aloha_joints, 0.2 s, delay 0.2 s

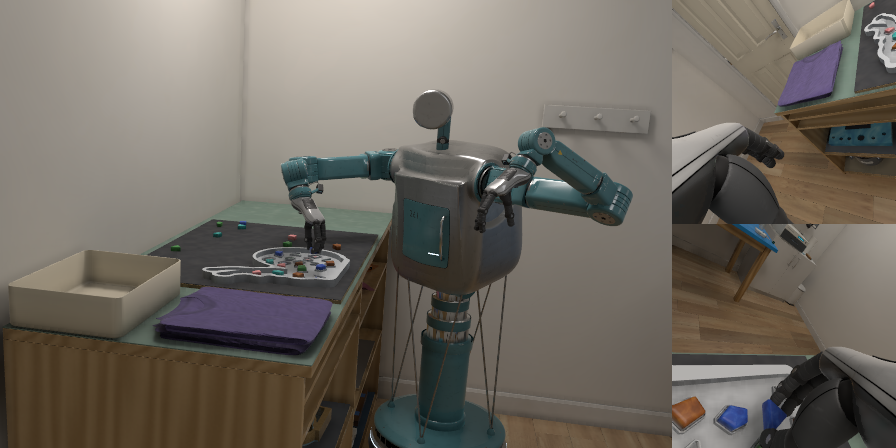R joints 96 25 -80 81 101 -64 -28, 559 -30 936, -1 0 -100, 17 99 0, 23, tips 15 27 124, 24 66 126, 7 66 125. L joints 115 104 -67 126 94 -87 23, 369 441 1080, 0 0 -100, -100 0 0, 96, tips 15 12 123, 21 -106 124, 4 -106 125. Torso joints 227. Base. Camera 1696 1480 1406, -61 -76 -21, -78 62 5
[2.012, 1.808, -1.174, 2.201, 1.646, -1.519, 0.409, 1.00, 0.015, 0.012, 0.123, 0.021, -0.106, 0.124, 0.004, -0.106, 0.125, 1.672, 0.443, -1.392, 1.414, 1.758, -1.118, -0.491, 0.24, 0.015, 0.027, 0.124, 0.024, 0.066, 0.126, 0.007, 0.066, 0.125, 0.227, 0.000, 0.000, 0.000]

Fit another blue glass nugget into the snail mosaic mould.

[2.011, 1.809, -1.175, 2.201, 1.647, -1.518, 0.409, 1.00, 0.015, 0.012, 0.123, 0.021, -0.106, 0.124, 0.004, -0.106, 0.125, 1.674, 0.223, -1.394, 1.127, 1.714, -1.096, -0.504, 0.09, 0.016, 0.032, 0.123, 0.023, 0.063, 0.125, 0.007, 0.063, 0.124, 0.227, 0.000, 0.000, 0.000]
